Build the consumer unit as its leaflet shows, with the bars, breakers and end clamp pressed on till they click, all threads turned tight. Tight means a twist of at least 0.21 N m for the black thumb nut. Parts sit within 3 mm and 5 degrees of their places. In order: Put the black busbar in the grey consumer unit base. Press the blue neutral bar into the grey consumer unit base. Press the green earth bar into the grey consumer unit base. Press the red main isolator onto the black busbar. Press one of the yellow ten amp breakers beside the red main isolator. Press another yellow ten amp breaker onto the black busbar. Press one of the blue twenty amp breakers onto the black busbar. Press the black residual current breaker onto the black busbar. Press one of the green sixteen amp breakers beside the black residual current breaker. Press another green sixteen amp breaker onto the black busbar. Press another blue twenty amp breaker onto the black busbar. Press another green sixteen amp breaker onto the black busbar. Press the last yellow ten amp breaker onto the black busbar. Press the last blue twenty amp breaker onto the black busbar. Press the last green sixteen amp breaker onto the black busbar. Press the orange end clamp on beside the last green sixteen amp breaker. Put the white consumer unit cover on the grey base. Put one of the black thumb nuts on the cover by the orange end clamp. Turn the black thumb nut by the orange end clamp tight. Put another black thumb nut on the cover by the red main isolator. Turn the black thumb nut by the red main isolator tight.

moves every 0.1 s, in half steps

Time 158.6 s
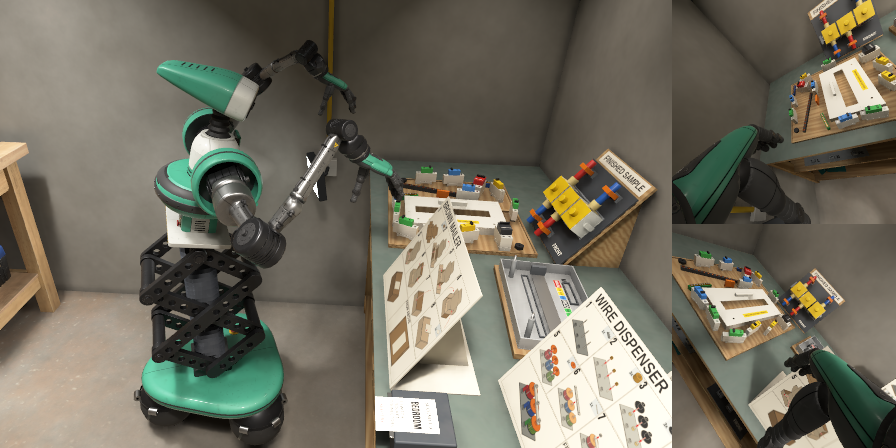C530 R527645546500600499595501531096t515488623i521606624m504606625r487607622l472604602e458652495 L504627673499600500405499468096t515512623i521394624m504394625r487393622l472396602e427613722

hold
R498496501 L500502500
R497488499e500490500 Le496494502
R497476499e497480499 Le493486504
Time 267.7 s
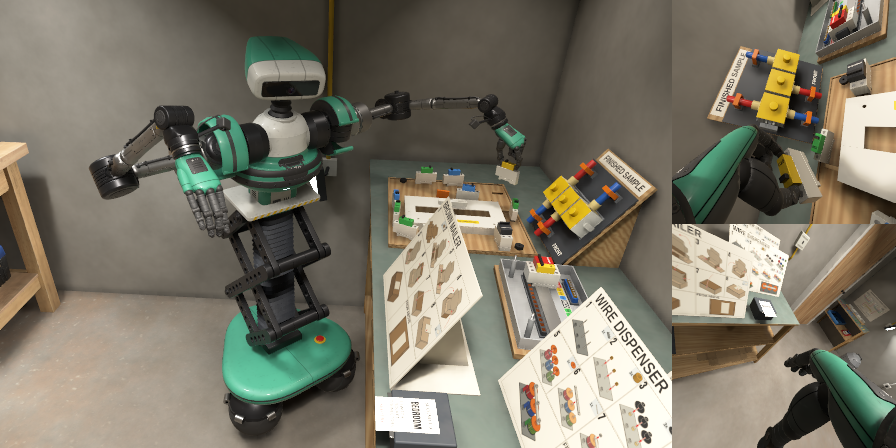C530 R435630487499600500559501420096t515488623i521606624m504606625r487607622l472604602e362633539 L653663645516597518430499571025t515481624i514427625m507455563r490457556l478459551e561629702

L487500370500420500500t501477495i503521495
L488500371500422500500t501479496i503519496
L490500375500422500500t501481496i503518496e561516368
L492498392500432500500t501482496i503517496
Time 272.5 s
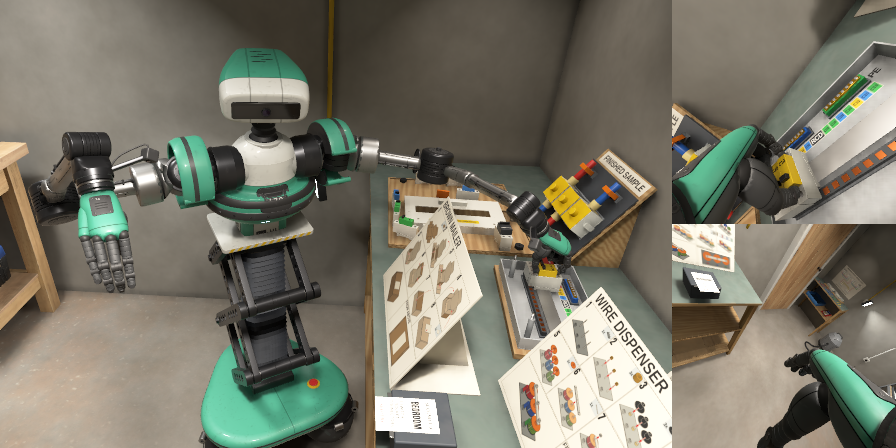C530 R405630440499600500545501411096t515488623i521606624m504606625r487607622l472604602e343633505 L644685521505597524401502514025t515481624i515427625m507455563r490457556l478459551e576640589

hold
hold
L501496502t502480496i502519496
L501492502
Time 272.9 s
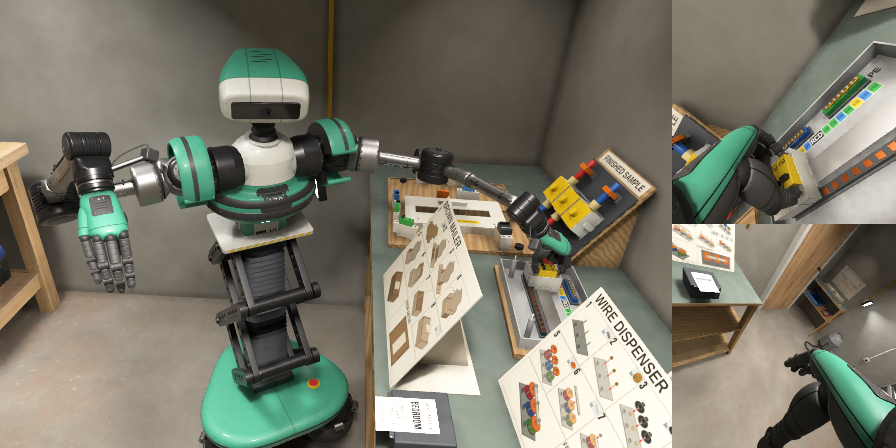C530 R405630440499600500545501411096t515488623i521606624m504606625r487607622l472604602e343633505 L644685521505597524401502514025t515481624i515427625m507455563r490457556l478459551e576640589

hold
L498498501
L498516501t501482496i502517496
L500534500t501484497i502516497
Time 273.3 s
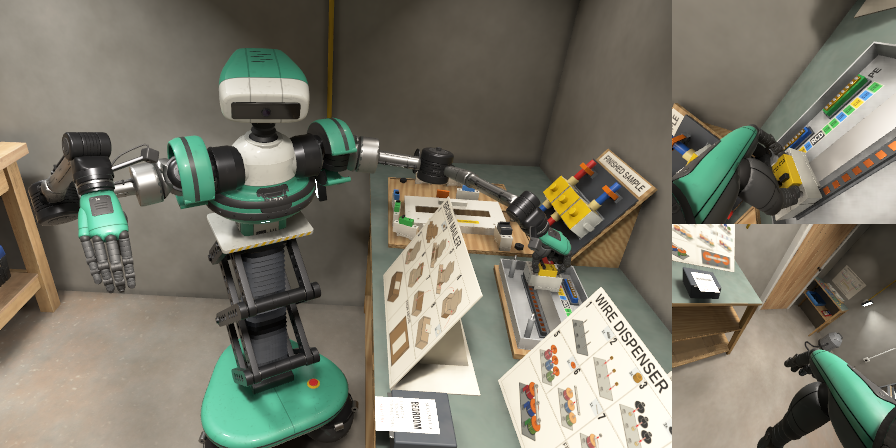C530 R405630440499600500545501411096t515488623i521606624m504606625r487607622l472604602e343633505 L644686522505597524401502514025t514481624i515427626m507455563r490457556l478459551e576640589

L500538500i502515497
L501544502t503481496i502517496
L503544501t504480496i503520495
L505540502t505476494i504525493
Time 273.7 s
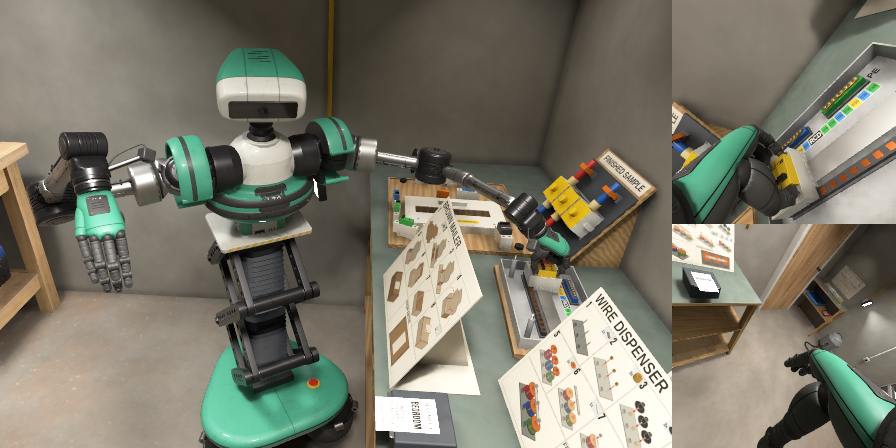C530 R404630440500600500545500411096t515488623i521606624m504606625r487607622l472604602e343633505 L643686521506597522401503514024t512480624i514425625m507455563r490457556l478459551e575641588

L504518503t506471492i505530491
L504496503t506468491i505533490
L503492501t505466490i504534489e502488504
Lt504467490i504532490
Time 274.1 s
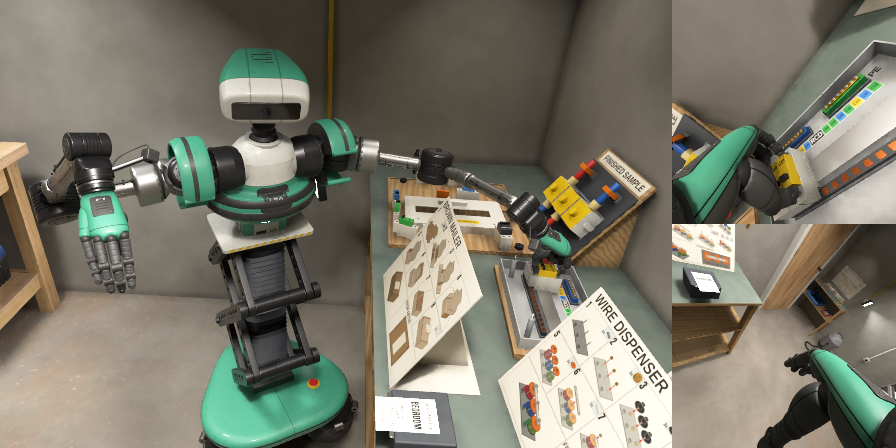C530 R406631440499600501545501411096t515488623i521606624m504606625r487607622l472604602e343633505 L644686521505597524401502514024t514480624i514427625m507455563r490457556l478459551e576640589

Lt503471492i504526492
Lt503478495i504519495m500499499l500499500
Lt501483497i500515497
Lt501486498i501512498
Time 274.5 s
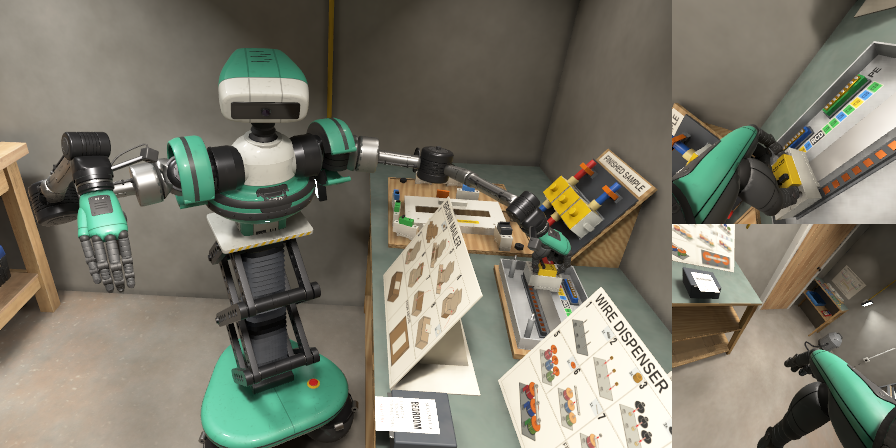C530 R405630440499600500545501411096t515488623i521606624m504606625r487607622l472604602e343633505 L643685522505597524401502514025t514481624i515426625m507455562r490457556l478458551e576640589

L500494500t501489498i501510498
L500482500t501490498i501509498
L500480500
L500488500t501485497i501514497m500501501
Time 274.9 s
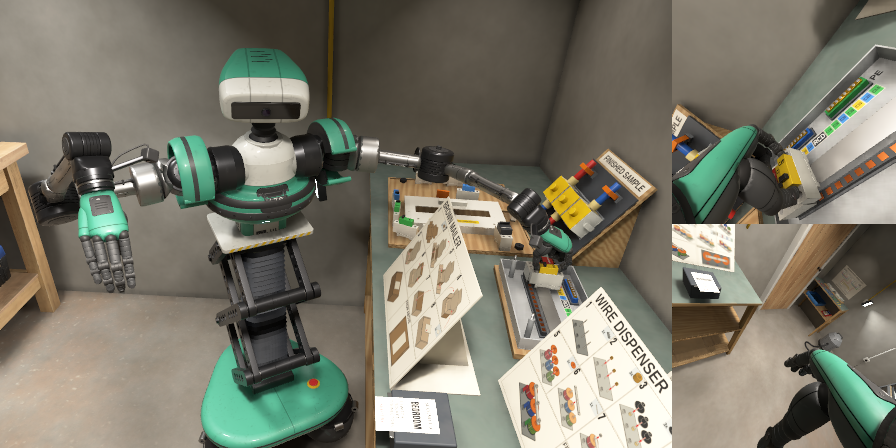C530 R405630440499600500545501411096t515488623i521606624m504606625r487607622l472604602e343633505 L644683521505597524401502514026t514481624i515426625m507454562r489457556l478458551e576639589

Lt502476495i503522495l501501501
Lt503467490i504531490
hold
L498502501t502471491i504529491l500500499
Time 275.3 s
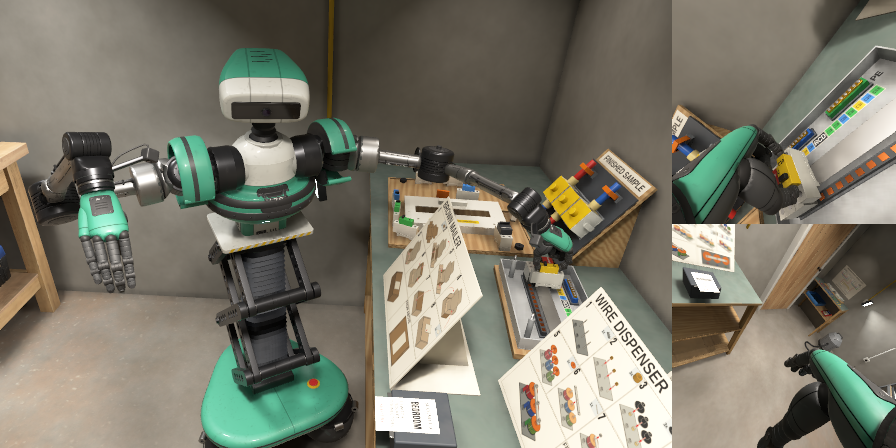C530 R405630440499600500545501411096t515488623i521606624m504606625r487607622l472604602e343633505 L644683521505597524401502514024t514479624i514426625m507455563r489457556l478459552e576639589

L498506501500498500500t502474493i505527493
L498510501t501477494i504524494
L498510501t501480495i501522495
L500510500t501482496i501519496
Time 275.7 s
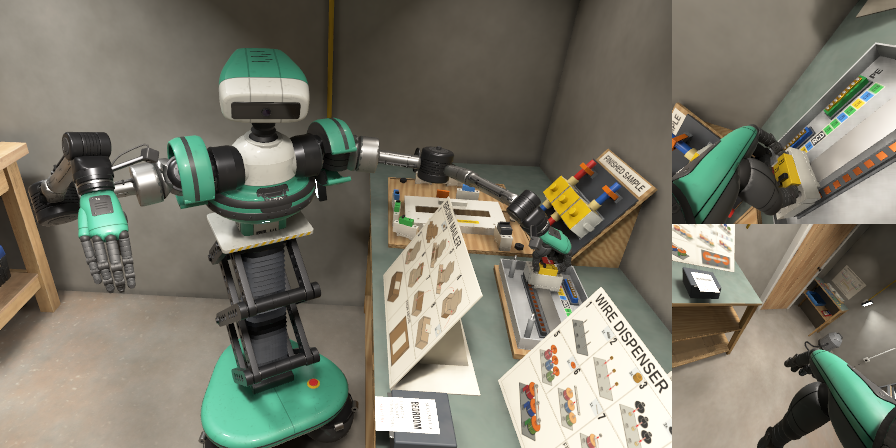C530 R405630440499600500545501411096t515488623i521606624m504606625r487607622l472604602e343633505 L643685521505597524401502513024t513480624i516426625m507455563r490457556l478458551e576640589

L500510500t501483496i501518496
L500508500t501485497i502516497
Lt501486497
L500504500t502483496i502518496
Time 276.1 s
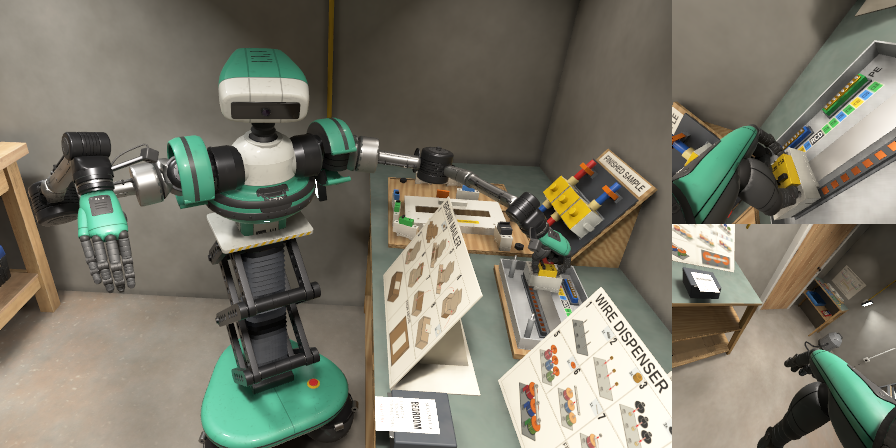C530 R405630440499600500545501411096t515488623i521606624m504606625r487607622l472604602e343633505 L643686521505597524401502513024t513480624i515425625m507455563r489457556l478458551e576640589

Lt502481496i502520496
Lt502478495i502522495
L500512500t503475494i503525494
L500526500t503476494i503524494
L501538502t503477495i503523495
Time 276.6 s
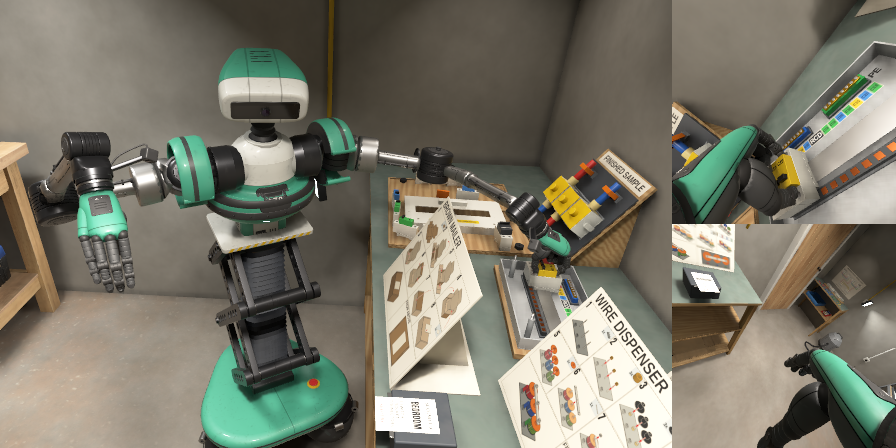C530 R405630440499600500545501411096t515488623i521606624m504606625r487607622l472604602e343633505 L643686521506597523401503513024t512480624i514426625m507455563r489457556l478458551e576640588

L501550502t505479496i503522495
L504552503504500503500t505480496i503521495
L504554503t505482497i503520496
L504536503
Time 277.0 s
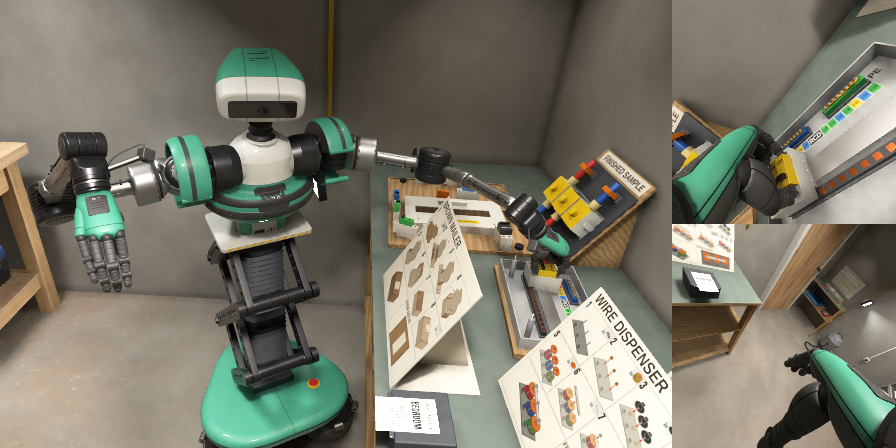C530 R403631441500600500545500411096t515488623i521606624m504606625r487607622l472604602e343633505 L643686521506597523401503512024t510479623i514425625m507455563r490457556l478458551e575641587

L504508503t506477495i504526494
L505494504t506475494i505528493
L502492504t506475494
Lt504477494i503522494
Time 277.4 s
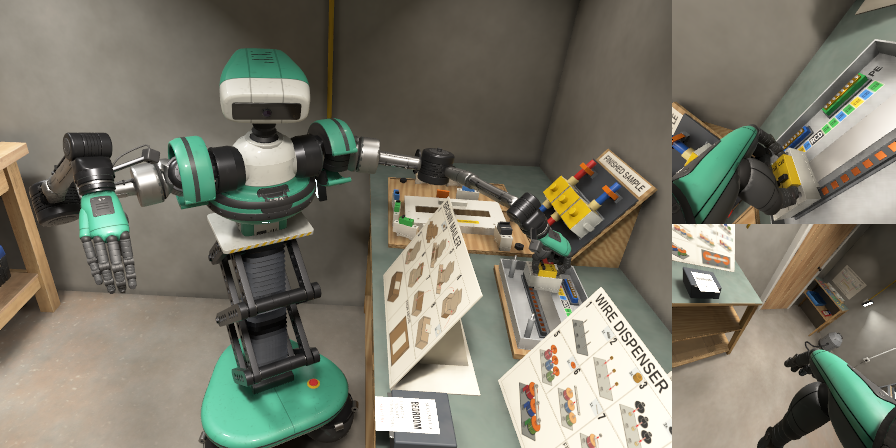C530 R406630440499600501545501411096t515488623i521606624m504606625r487607622l472604602e343633505 L644686521505597524401501513024t513480624i516427625m507455563r490457556l478458551e576640588

L498494501t502480496i501518496
Lt501482496i501516496
Lt501483497i502515497
L500494500t501485497i502513497
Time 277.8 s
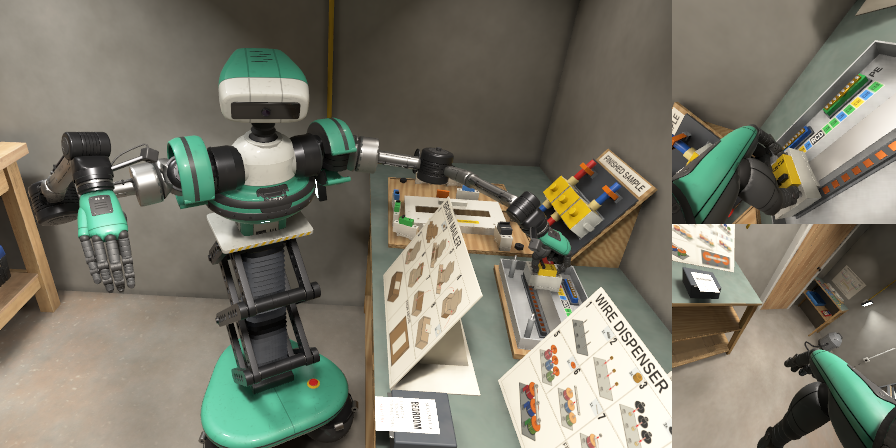C530 R405630440499600500545501411096t515488623i521606624m504606625r487607622l472604602e343633505 L643685521505597524401502513025t513480624i515426625m507455563r489457556l478458551e575640588

L498484501t501486497
L498480501
Lt501481496i502518497
Lt502474493i503524494
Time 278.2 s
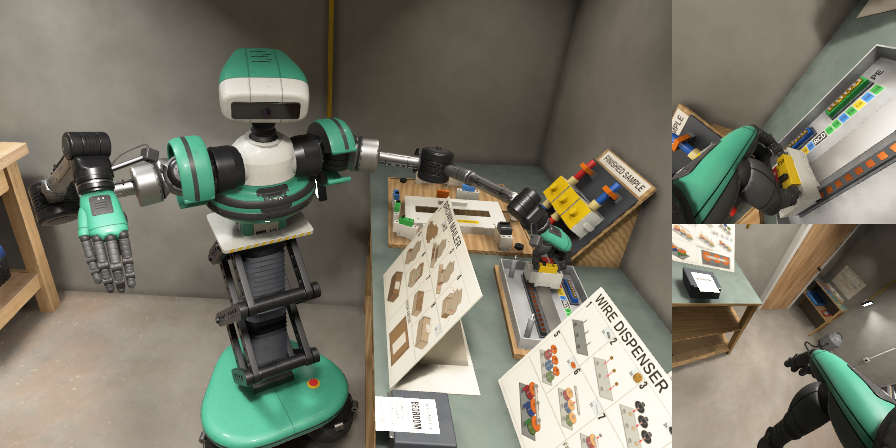C530 R405630440499600500545501411096t515488623i521606624m504606625r487607622l472604602e343633505 L643683522505597524401502513025t513480624i515426625m507455563r489457556l478458551e576640588

Lt502471492i503527493
Lt502474493i503525493
L500502500t502477494i503523494
L502506499498498501500t502480495i504520495
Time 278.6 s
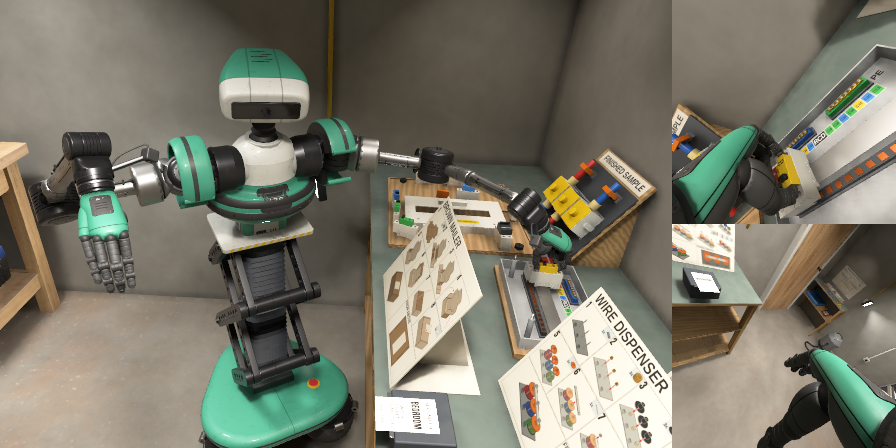C530 R405630440499600500545501411096t515488623i521606624m504606625r487607622l472604602e343633505 L643683521505597524401502513024t513480624i514426625m507455563r490457556l478458551e576640588

L502510499499496503500t501482496i503518496
L502510499t501483497i502517497
L500510500t501482496i501517496
L500510500t502481496i502518496
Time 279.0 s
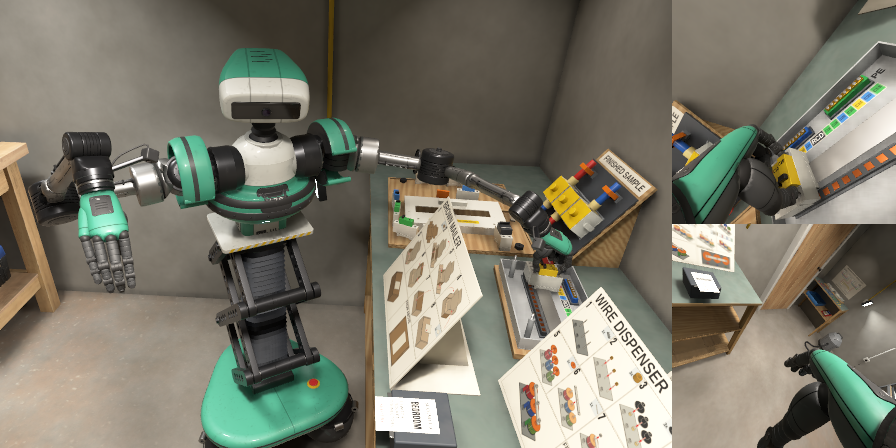C530 R405630440499600500545501411096t515488623i521606624m504606625r487607622l472604602e343633505 L644685521503597524401500511025t512480624i515426625m507455563r489457556l478458551e575640587

L498508501
Lt502482496i502517496
hold
L500504500t503480496i502519496
Lt503477495i502522495
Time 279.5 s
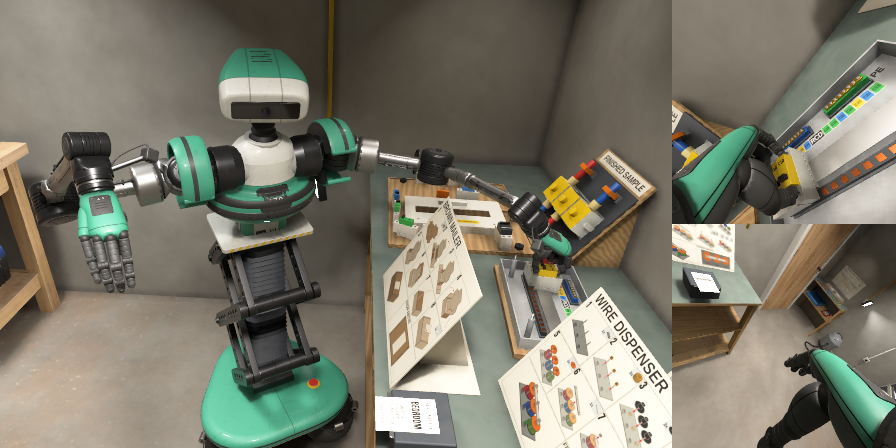C530 R405630440499600500545501411096t515488623i521606624m504606625r487607622l472604602e343633505 L644686521503597524401501511024t512480624i516426625m507455563r489457556l478458551e575640587

L500512500498500501500t503475494i502524494
L500526500
L501538502t504477494i503523494
L501550502t506479495i503522495
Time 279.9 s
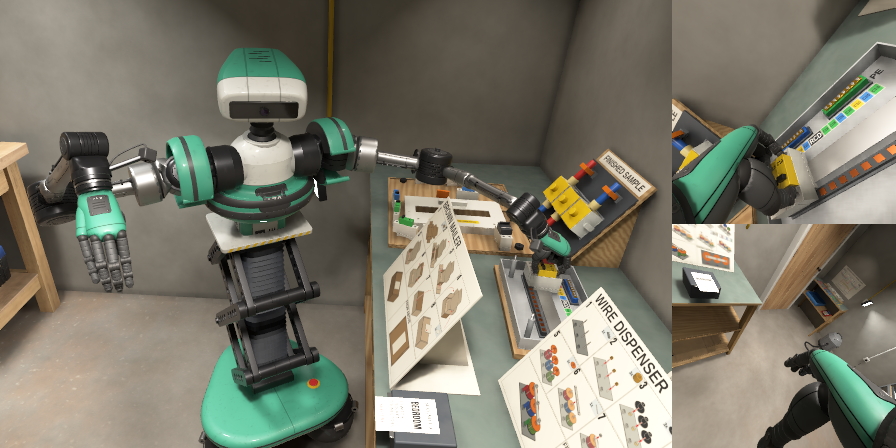C530 R404630440500600500545500411096t515488623i521606624m504606625r487607622l472604602e343633505 L643686521504597522401502511024t510479624i514425625m507455563r489457556l478458551e575641587

L503552501t506480496i503521495
L504554503t507480496i504523495
L505536502t507477495i504526494
L504508503t507475494i505528493
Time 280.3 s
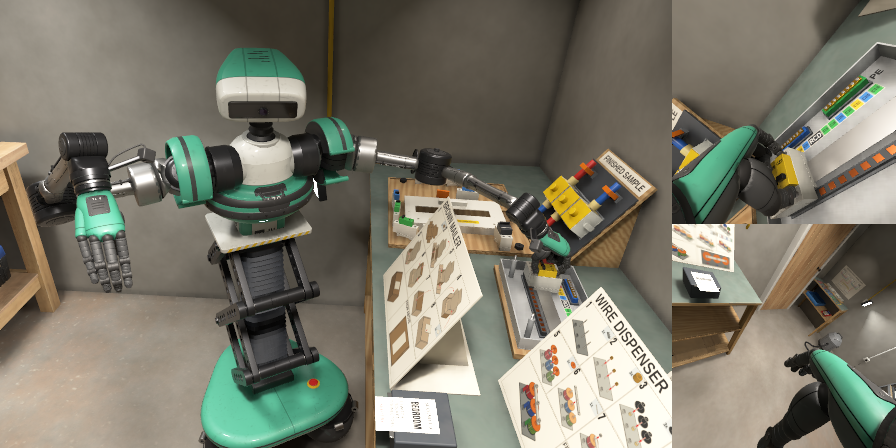C530 R404631440500600500545501411096t515488623i521606624m504606625r487607622l472604602e343633505 L643686521504597522401502511024t510479623i514425625m507455563r489457556l478458551e575641587

L504494503t507474493e503488505
L503492501
Lt504475494i503524494
L498494501t503477495i502521495
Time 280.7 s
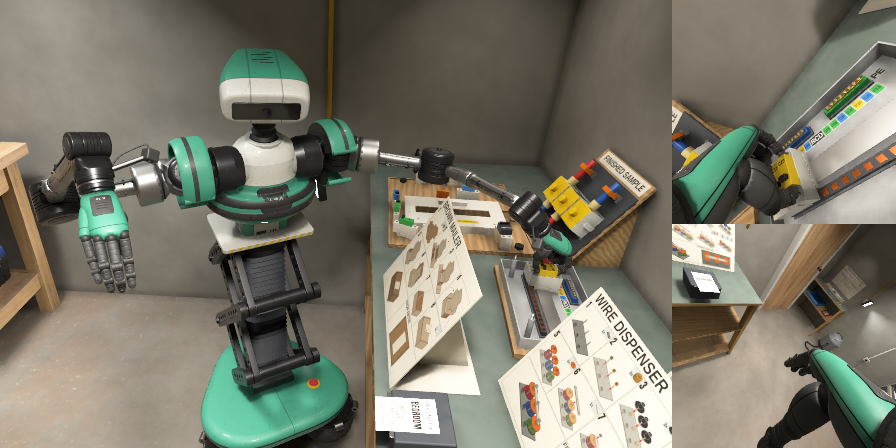C530 R405630440499600500545501411096t515488623i521606624m504606625r487607622l472604602e343633505 L644685521503597523401500511024t513480624i516426625m507455563r489457556l478458551e576640588

Lt503479495i501520495
L500498500t502482496i501518496
L500496500t502484497i501516497
L500494500t502485497i502515497
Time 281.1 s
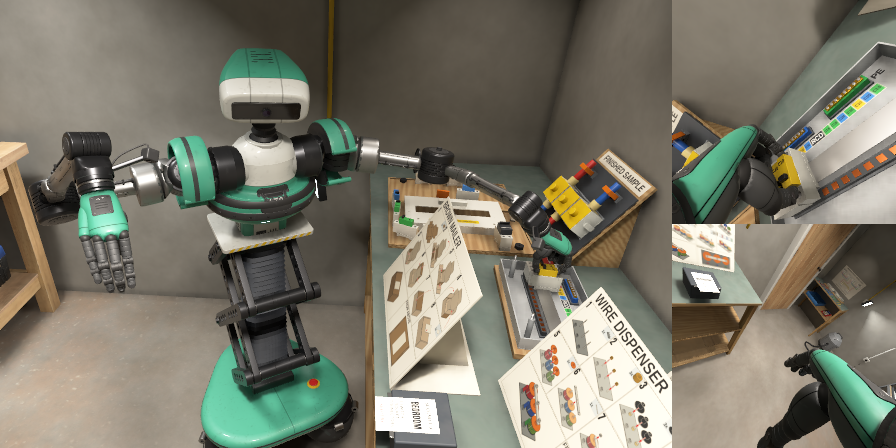C530 R405630440499600500545501411096t515488623i521606624m504606625r487607622l472604602e343633505 L644685521503597523401500511025t513480624i515426625m507455563r489457556l478458551e576640588

Li502514497
Lt501486497
Lt501484497i502516497
Lt501480496i502519496
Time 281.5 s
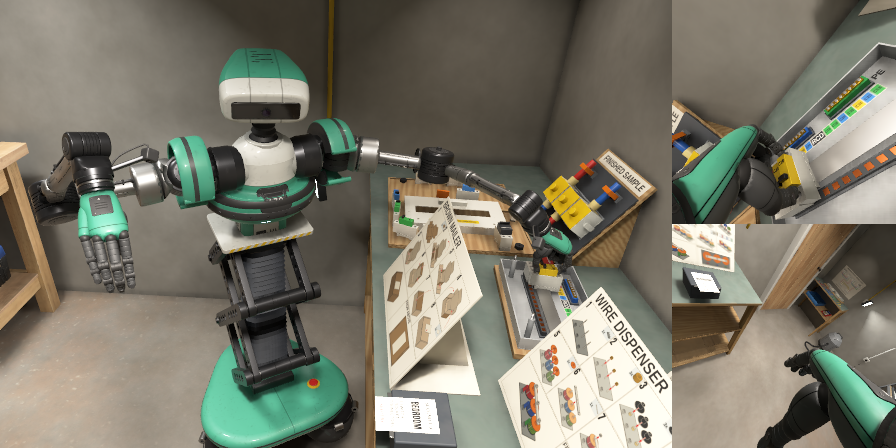C530 R405630440499600500545501411096t515488623i521606624m504606625r487607622l472604602e343633505 L644685521503597523401500511025t513480624i516426625m507455563r489457556l478458551e576639588

L498496501t502476494i502523494
L498488501
L500484500
L500490500t502479495i503522495
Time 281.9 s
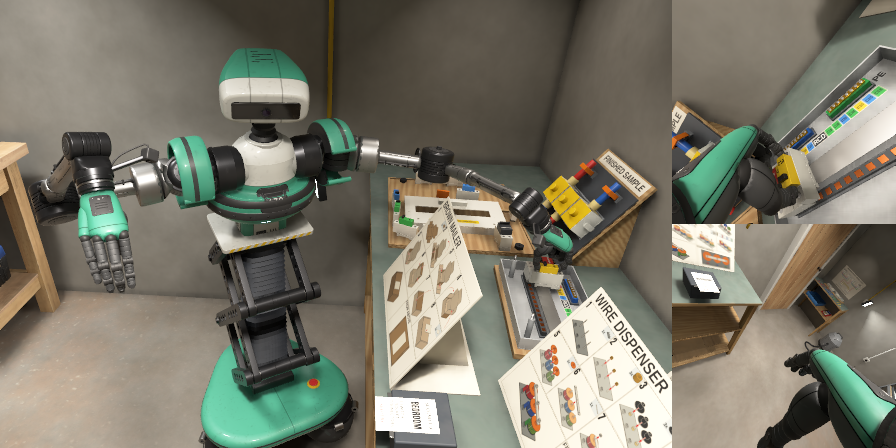C530 R405630440499600500545501411096t515488623i521606624m504606625r487607622l472604602e343633505 L644683521503597523401500511024t512480624i515426625m507455563r489457556l478458551e576639588

Li503521495
Lt502480496i503520496
Lt502481496
L498502501
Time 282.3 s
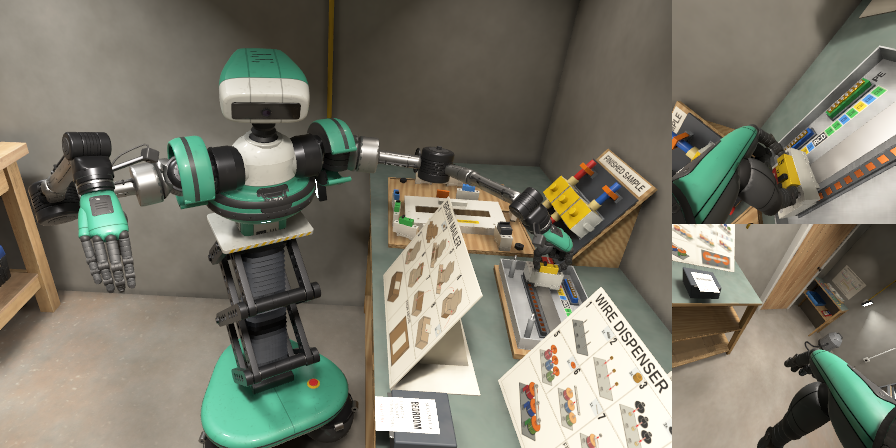C530 R405630440499600500545501411096t515488623i521606624m504606625r487607622l472604602e343633505 L644683521503597523401500511024t512480624i516426626m507455563r489457556l478458551e576639588

L497506499501498497500i501519496
L497510499500496496500t502482496i501518496
L497510499t501483497i501517496
L500510500t502484497i502516497
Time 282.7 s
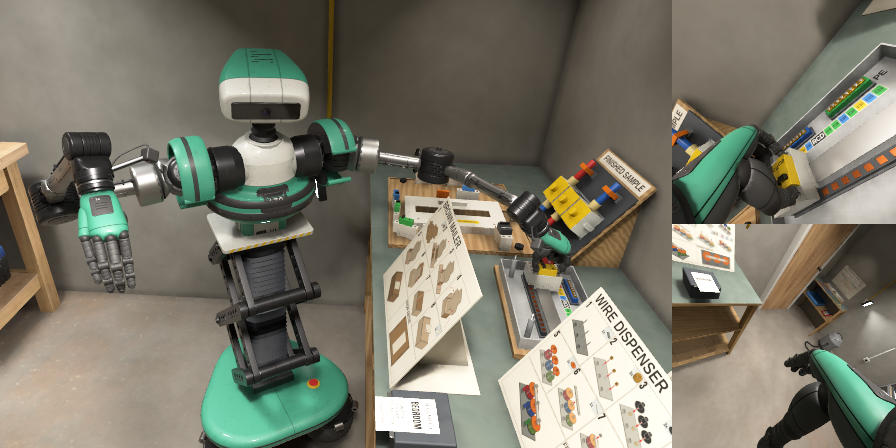C530 R405630440499600500545501411096t515488623i521606624m504606625r487607622l472604602e343633505 L643685521505597523400502510024t512480624i515426626m507455563r489457556l478458551e576640588

L500510500t502485497i502515497
L500510500
hold
Lt502484497i501516497
Lt502482496i501518496
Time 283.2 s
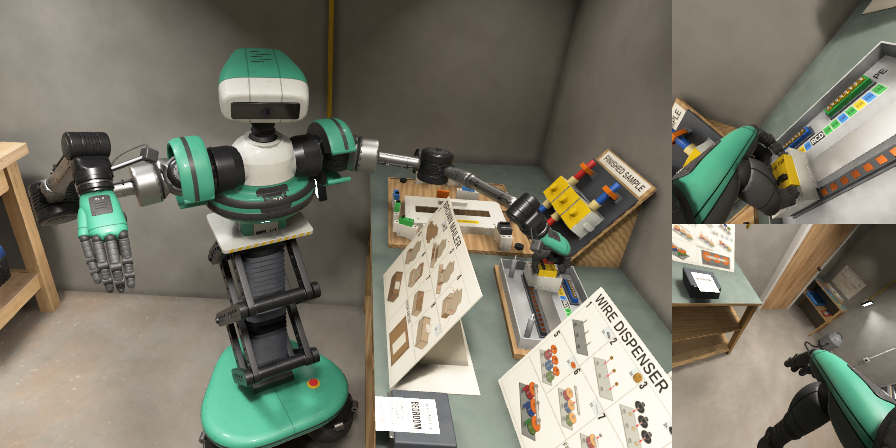C530 R405630440499600500545501411096t515488623i521606624m504606625r487607622l472604602e343633505 L643686521505597523400503510025t512480624i516426626m507455563r489457556l478458551e575640588

Lt503481496
L500512500t503482496i502518496
L500526500
L501538502501500502500t503483497i502516497
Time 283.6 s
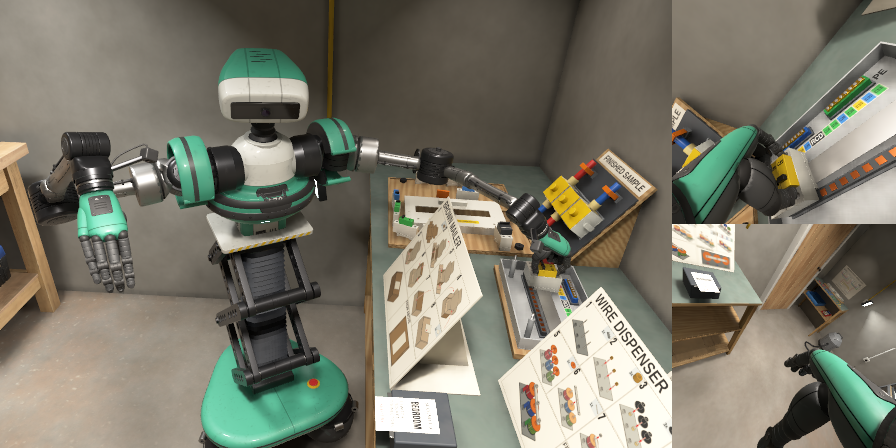C530 R405630440499600500545501411096t515488623i521606624m504606625r487607622l472604602e343633505 L643686521505597522400503509025t510480624i515426625m507455563r489457556l478458551e575640588

L501550502t506482497i503518496
L501552502t506480496i503522495
Lt507478495i504524494
L504536503t508474493i505529492
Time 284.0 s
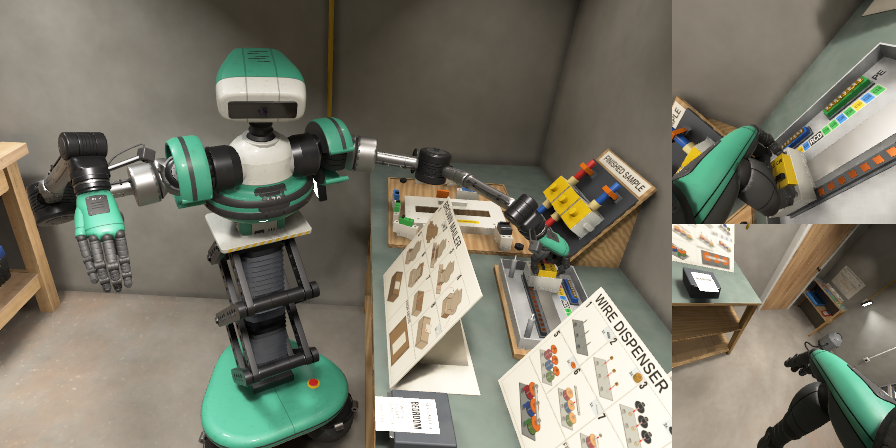C530 R404630441500600500545500411096t515488623i521606624m504606625r487607622l472604602e343633505 L643686521506597522400504509024t509478623i514424625m507455563r489457556l478458551e575641587

L504508503t508472492i505532491
L504494503t508470491i506534490
L502492504i505533490
L499492503t506472492i504527492
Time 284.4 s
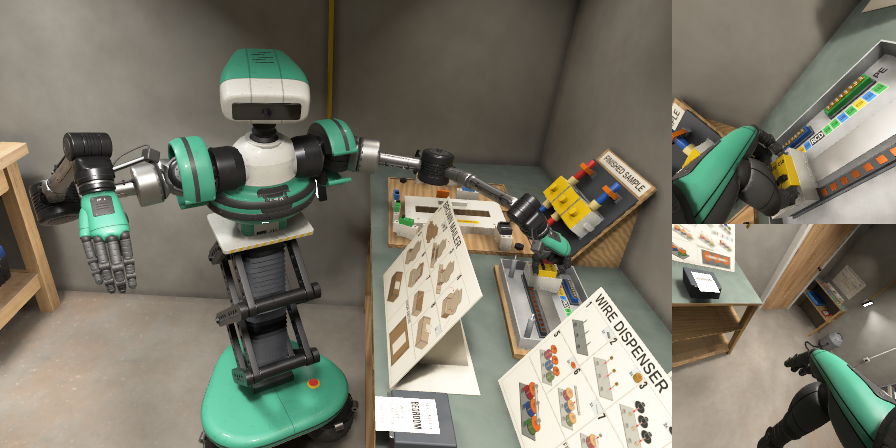C530 R406630440499600501545501411096t515488623i521606624m504606625r487607622l472604602e343633505 L643686521504597523400502510024t512480624i516427625m507455563r489457556l478458551e576641588

Lt504476495i502521495m500500499
Lt503482496i502516496
Lt502491499i501509499
Lt500500499i500501500m500500501
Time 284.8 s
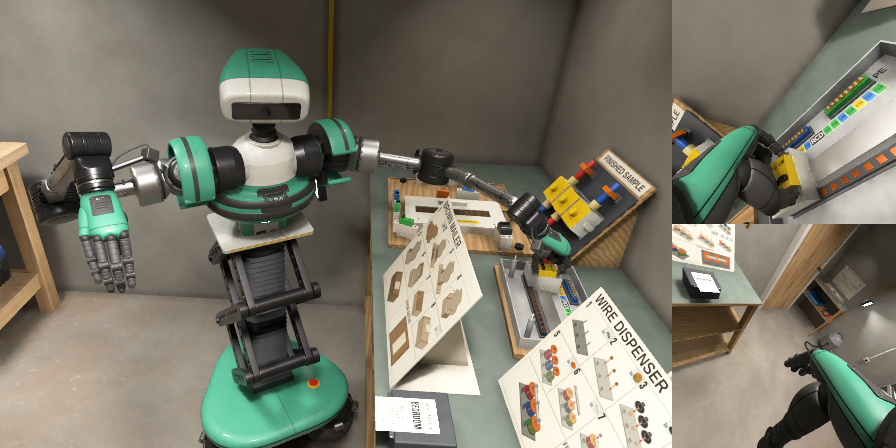C530 R405630440499600500545501411096t515488623i521606624m504606625r487607622l472604602e343633505 L643686521504597523401502510025t512481624i515426625m507455562r489457556l478458551e575640588

Lt500501500i499500500m500500501
Lt500501500i500499500
Lt500501500i500499500
Lt500502500i500498500
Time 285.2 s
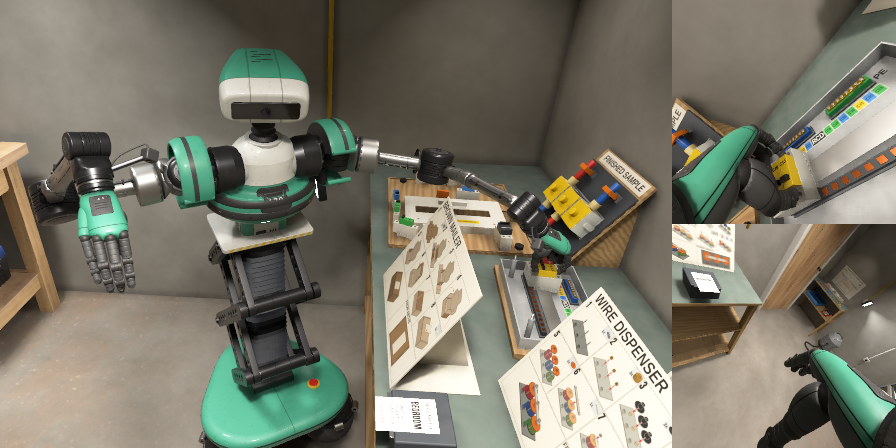C530 R405630440499600500545501411096t515488623i521606624m504606625r487607622l472604602e343633505 L643685521504597523400502510028t512483624i515423626m507455563r489457556l478458551e575640588

Lt501508500i500492500m500501504r500502503l500501503
Lt502507500i500491499m500500506r501503504
Lt502505500i500495500m500500506r500502506l501502506
Lt502501500i500500499m500500506l501501503
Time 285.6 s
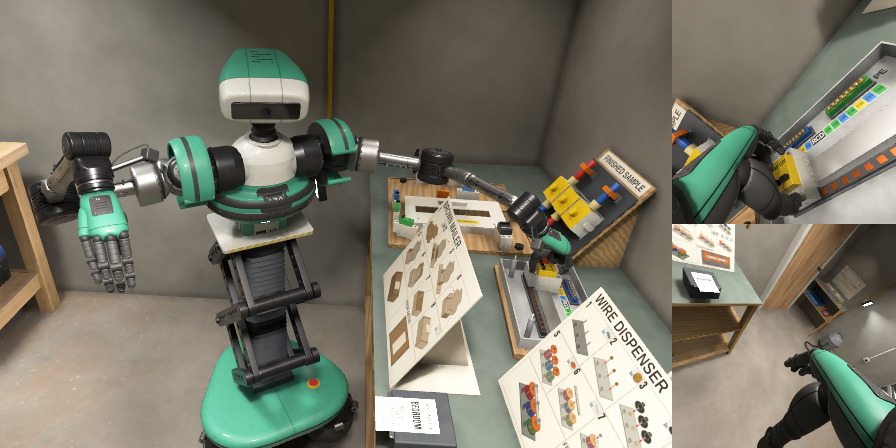C530 R405630440499600500545501411096t515488623i521606624m504606625r487607622l472604602e343633505 L643685521504597523400502510039t514490624i515416625m507456569r490460561l478460555e575640588

Li500502500m500501505r500500503
Lr500500502l500500502
L500488500r500500502
L500464500m499500501r500500502
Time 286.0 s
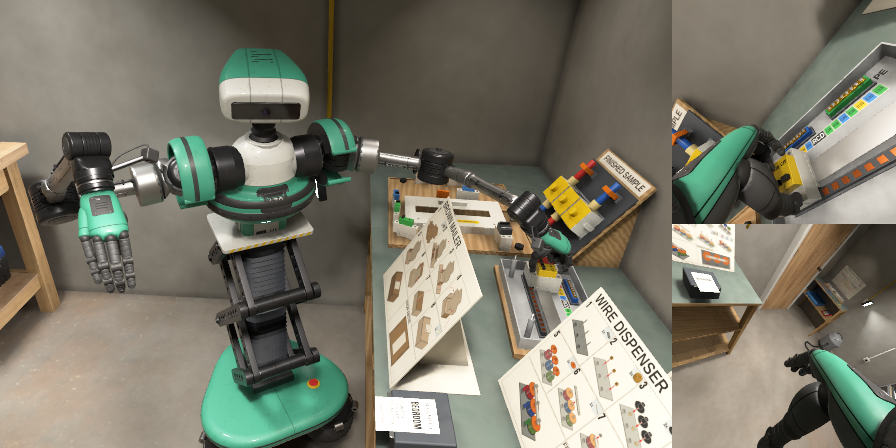C530 R405630440499600500545501411096t515488623i521606624m504606625r487607622l472604602e343633505 L643684521504597523400502509037t515489624i515417625m507457573r490460564l478461558e576640588

L498430501500504500500r500500502l501500502
L497400504497510499500m500500501
L493400513492526502500r500500501
L484426522485546505500e501474580
